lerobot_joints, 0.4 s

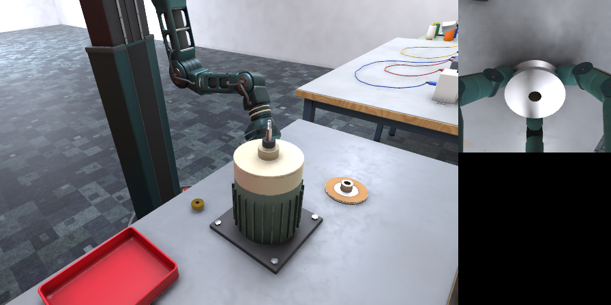R joints 22 1 98 -18 -63 -152, 412 -166 737, 0 0 -100, -69 73 0, 47, tips 0 -32 152, 27 16 152, -28 16 152. Torso joints 666. Base. Camera 568 -851 1224, -30 80 -53, 94 32 -5
{"j1.pos": 21.8, "j2.pos": 1.1, "j3.pos": 98.2, "j4.pos": -17.7, "j5.pos": -63.1, "j6.pos": -152.4, "grip.pos": 32, "thumb_x.pos": 0.0, "thumb_y.pos": -31.7, "thumb_z.pos": 152.0, "index_x.pos": 27.5, "index_y.pos": 15.9, "index_z.pos": 151.8, "middle_x.pos": -27.6, "middle_y.pos": 15.9, "middle_z.pos": 151.7, "t1.pos": 666.1, "forward.pos": 0.0, "left.pos": 0.0, "turn_left.pos": 0.0}

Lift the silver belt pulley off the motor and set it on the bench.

{"j1.pos": 22.0, "j2.pos": 1.1, "j3.pos": 98.1, "j4.pos": -17.2, "j5.pos": -62.8, "j6.pos": -153.2, "grip.pos": 31, "thumb_x.pos": 0.0, "thumb_y.pos": -32.7, "thumb_z.pos": 152.0, "index_x.pos": 28.0, "index_y.pos": 15.9, "index_z.pos": 152.3, "middle_x.pos": -28.1, "middle_y.pos": 16.0, "middle_z.pos": 152.0, "t1.pos": 665.9, "forward.pos": 0.1, "left.pos": 0.0, "turn_left.pos": 0.0}
